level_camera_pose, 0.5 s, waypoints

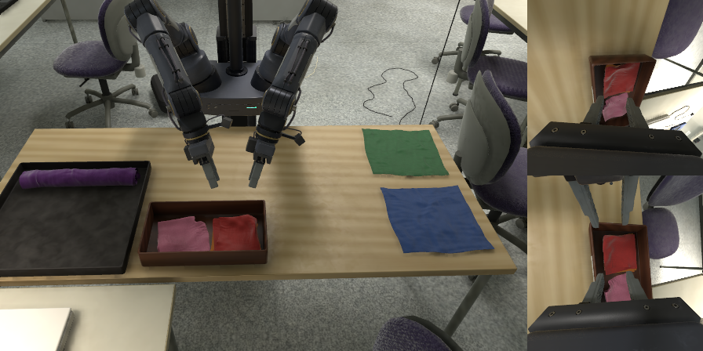R -127 767 828, 30 89 -35, 2 -37 -93, 40. L -20 767 831, -29 89 -36, 3 -37 -93, 40. Base. Camera 927, 1 67 74, 100 -1 0
R468692457530589465502463407040 L495692458471589464503463407040 B500500500

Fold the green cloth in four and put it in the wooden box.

L495692458471589464502463407040 B500530500
